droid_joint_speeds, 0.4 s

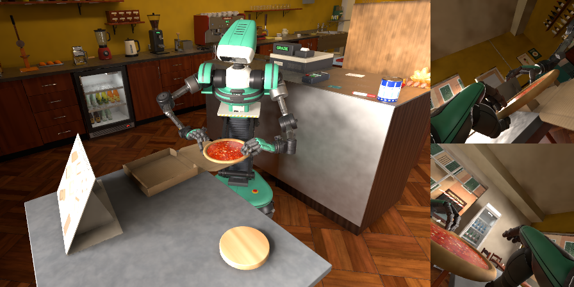R joints 64 54 -76 97 80 24 -13, 639 -96 921, 71 55 -45, 35 27 90, 96, tips 16 -9 123, 21 105 124, 4 107 126, -13 107 122, -28 104 102. L joints 46 20 -13 65 113 -70 -83, 626 100 891, 25 -78 -57, -17 55 -82, 20, tips 15 -30 124, 21 -65 126, 4 -65 124, -13 -64 121, -28 -64 109. Torso joints 196. Base. Camera 1772 192 1532, -87 -18 -46, -19 98 -3

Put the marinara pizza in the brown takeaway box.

[0.00, 0.00, 0.00, -0.01, -0.01, 0.00, 0.02, 0.00, 0.000, 0.000, 0.000, 0.000, 0.000, 0.000, 0.000, 0.000, 0.000, 0.000, 0.000, 0.000, 0.000, 0.000, 0.000, 0.00, 0.00, 0.00, 0.00, 0.00, 0.00, 0.00, 0.95, 0.000, 0.000, 0.000, 0.000, 0.000, 0.000, 0.000, 0.000, 0.000, 0.000, 0.000, 0.000, 0.000, 0.000, 0.000, 0.000, -0.078, -0.115, 0.068]
